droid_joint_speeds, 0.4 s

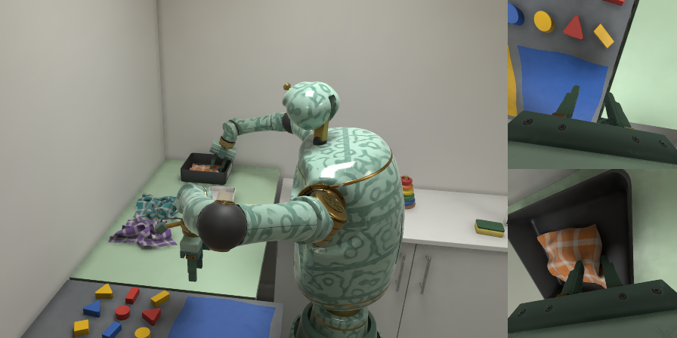R joints 99 73 -105 60 -92 62 53, 555 -627 35, 36 0 -93, -93 -5 -36, 32. L joints 136 53 -126 130 -105 84 45, 409 231 124, 0 0 -100, 1 -100 0, 47. Torso joints 228. Base. Camera 128 1188 857, 13 -91 -40, -99 -15 3

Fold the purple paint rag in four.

[0.17, 0.11, 0.01, 0.16, -0.18, 0.19, 0.03, 0.71, 0.00, 0.00, 0.00, 0.00, 0.00, 0.00, 0.00, 0.57, 0.000, 0.000, 0.000, 0.000]
